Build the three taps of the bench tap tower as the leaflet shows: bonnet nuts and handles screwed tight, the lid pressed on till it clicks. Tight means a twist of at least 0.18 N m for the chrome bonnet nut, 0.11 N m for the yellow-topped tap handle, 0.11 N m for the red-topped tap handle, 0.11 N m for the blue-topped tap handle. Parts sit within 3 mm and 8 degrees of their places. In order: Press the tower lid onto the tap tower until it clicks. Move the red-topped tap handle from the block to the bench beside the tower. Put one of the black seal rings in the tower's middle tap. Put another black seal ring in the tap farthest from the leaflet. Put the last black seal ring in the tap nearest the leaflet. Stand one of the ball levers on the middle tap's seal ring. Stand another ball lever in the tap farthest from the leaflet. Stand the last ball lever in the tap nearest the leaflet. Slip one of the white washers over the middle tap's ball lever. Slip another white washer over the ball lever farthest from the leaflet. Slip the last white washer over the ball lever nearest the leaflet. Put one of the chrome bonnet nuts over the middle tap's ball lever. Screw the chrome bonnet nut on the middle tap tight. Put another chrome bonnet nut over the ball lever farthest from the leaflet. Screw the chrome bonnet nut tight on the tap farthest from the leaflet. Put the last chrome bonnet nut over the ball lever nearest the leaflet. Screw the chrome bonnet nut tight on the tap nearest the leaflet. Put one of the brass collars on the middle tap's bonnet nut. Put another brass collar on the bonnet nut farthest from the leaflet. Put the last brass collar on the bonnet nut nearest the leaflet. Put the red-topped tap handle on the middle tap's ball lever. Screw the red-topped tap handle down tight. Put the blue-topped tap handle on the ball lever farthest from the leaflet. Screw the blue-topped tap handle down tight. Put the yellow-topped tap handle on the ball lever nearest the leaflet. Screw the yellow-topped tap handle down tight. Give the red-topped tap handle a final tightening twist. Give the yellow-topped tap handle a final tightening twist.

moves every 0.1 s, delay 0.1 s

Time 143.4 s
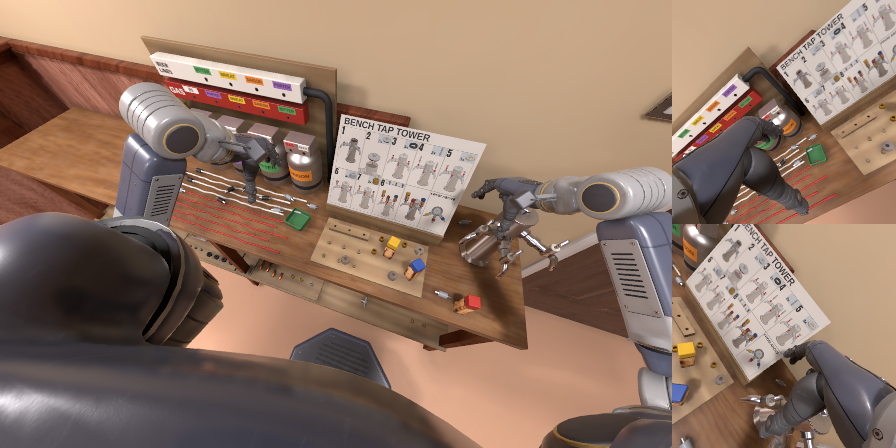C558 R595610329500600500491500600096t515488623i523606624m506605625r490540566l478539560e619592235 L461592340500600500466500406096t515512623i521394624m504394625r487393622l472396602e403598295

hold
R499499499t500508501i500497501m500496500
R497499500t500517501i500488501m500487500
R495499501500501500500t500516501
R491502502500504500500t500513500i500489500m500488500
R486507502500506500500t500514500i500489500m500488500
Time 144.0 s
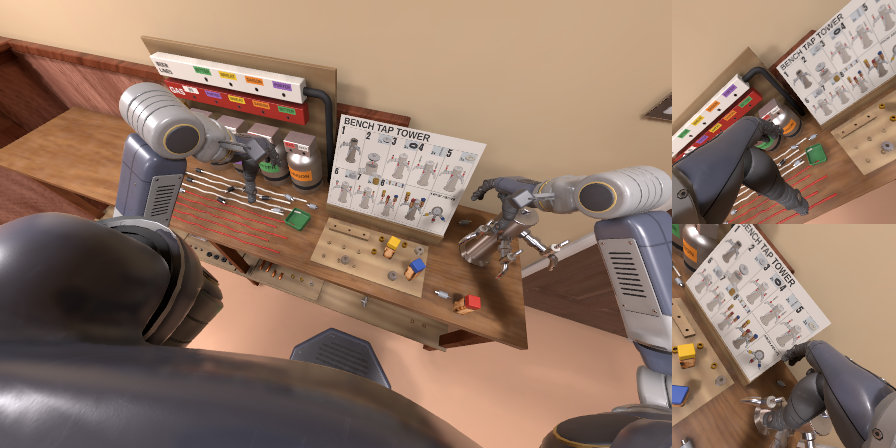C558 R593610329500600500493500600075t515504624i523594625m507594625r490540566l478539560e618592237 L461592340500600500466500406096t515512623i521394624m504394625r487393622l472396602e403598295

R481515503500509500500t500515500i500488500m500488500
R479522505500513500500t500507500i500489500m500488500
R480527505500517500500t500504500i500489500m500489500
R480531504500520500500t500502500i500495500m500495500e485517511
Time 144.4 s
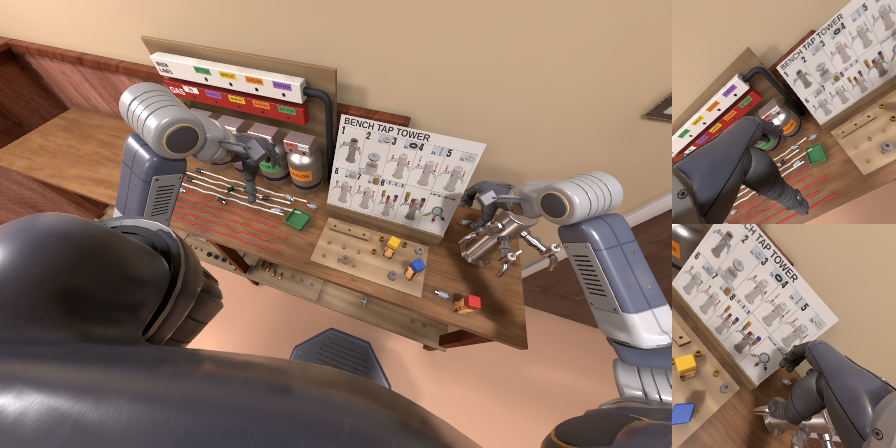C558 R585618332499600500510500600047t515517624i523580626m507579625r490540566l478539560e614598241 L461592340500600500466500406096t515512623i521394624m504394625r487393622l472396602e403598295

R483533503501521499500i500495500m500496500e483518511
R486534503501522499500t500501500i500498500m500499500e480519511
R488535502500523500500t500505499i500496499m500496499r500500497l500500498e479518511
R490535502500523500500t500501500i500499500m500499500r500501500l501500500
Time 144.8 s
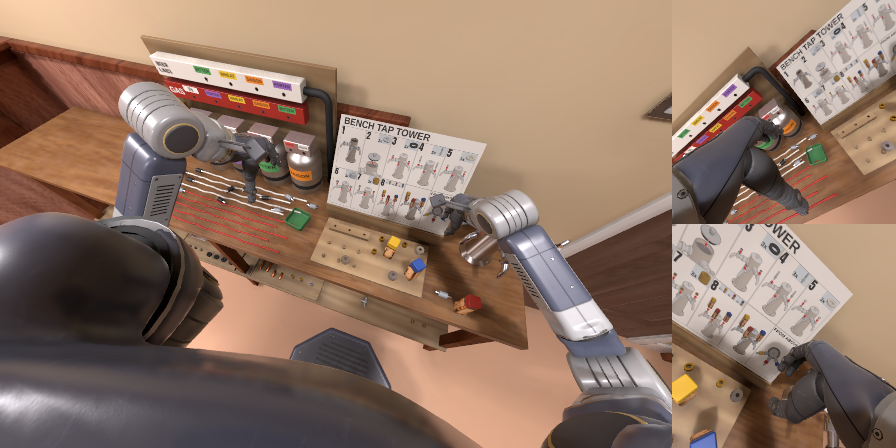C558 R578633333500600500542500591040t515519624i523574626m507574625r490540566l478539560e606606245 L461592340500600500466500406096t515512623i521394624m504394625r487393622l472396602e403597295

R492536501500522500500r500500501
R494537500500521500500m500501501l500500501
R496536500500519500500i500501500e481511508
R497534500500517500500e484508507
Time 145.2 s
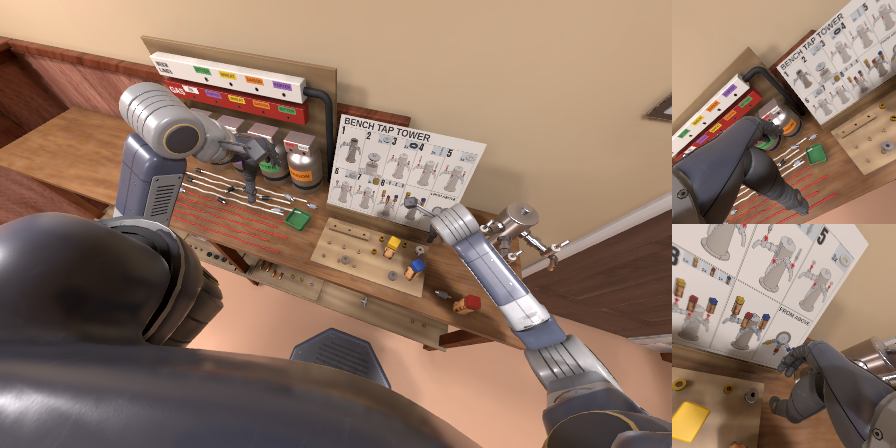C558 R575650334499600500569501572038t515520624i523573626m507574625r490540566l479539560e596613248 L461592340500600500466500406096t515512623i521394624m504394625r487393622l472396602e403598295

R498528500501513500500e487507505
R499522499501508499500
R500516499500505500500
R500510499500503500500
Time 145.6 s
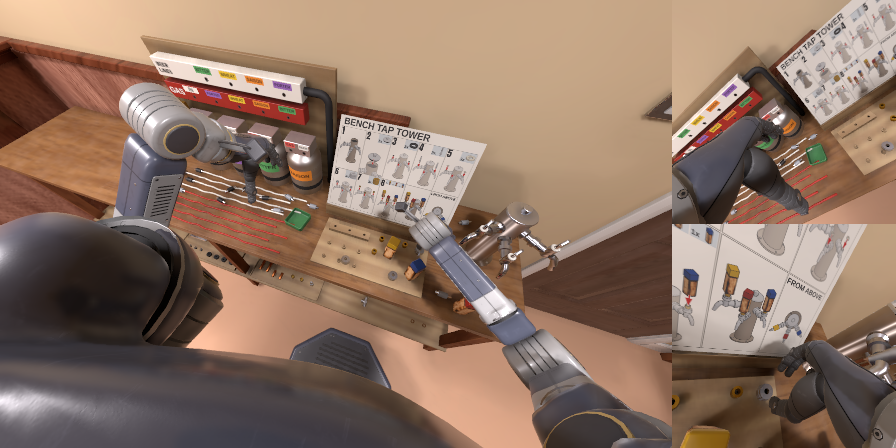C558 R574661334500600500581500559039t515520624i523574625m507574626r490540566l478539560e592616250 L461592340500600500466500406096t515512623i521394624m504394625r487393622l472396602e403598295

R500504499
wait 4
R501500499
hold
R501499499
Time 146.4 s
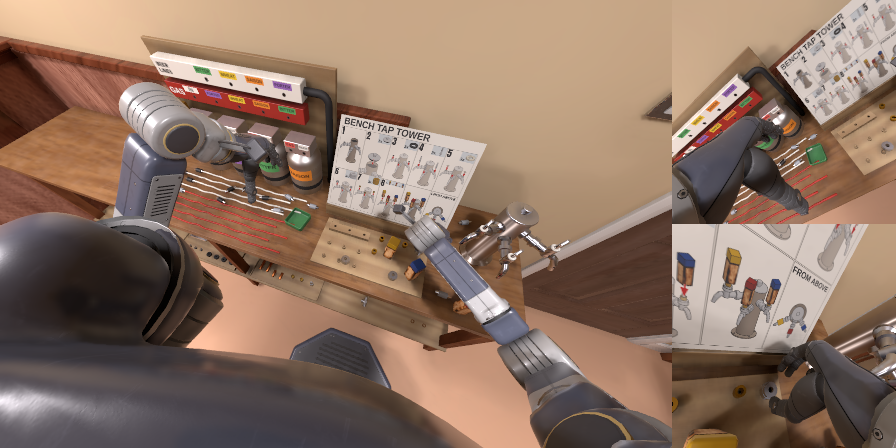C558 R574663335500600500582500558039t515520624i523574625m507574626r490540566l478539560e591616250 L461592340500600500466500406096t515512623i521394624m504394625r487393622l472396602e403598295

hold
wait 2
R500509498
R500518498
R500519498
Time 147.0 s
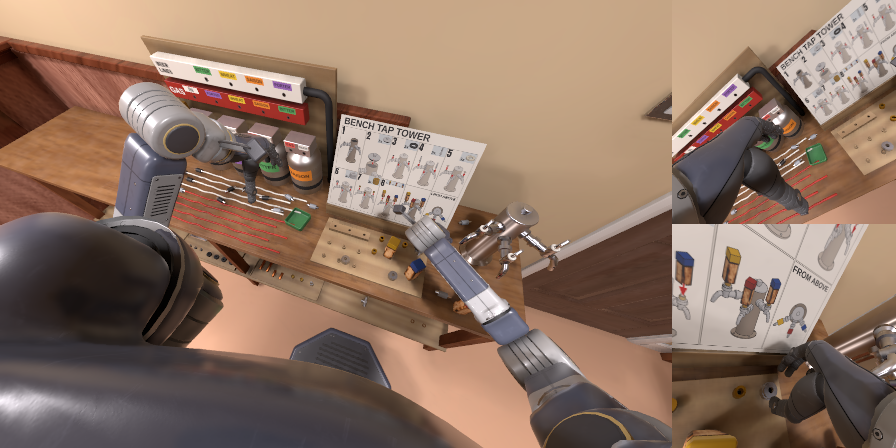C558 R574666334500600500582500558039t515520624i523574625m507574626r490540566l478539560e590617249 L461592340500600500466500406096t515512623i521394624m504394625r487393622l472396602e403598295

R501515498
R500512498
R500508498e501499501
R500504499
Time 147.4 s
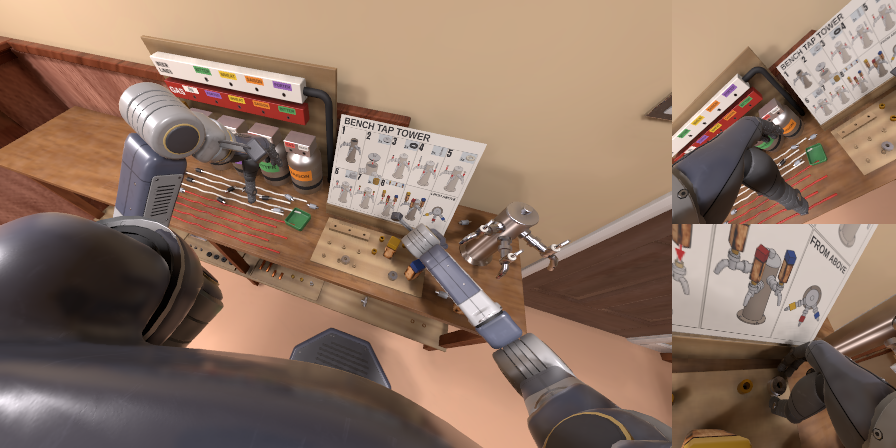C558 R574673334500600500582500558039t515520624i523574625m507574626r490540566l478539560e589618248 L461592340500600500466500406096t515512623i521394624m504394625r487393622l472396602e403598295

hold
R500499499
hold
Rt500504500i500495500m500495500
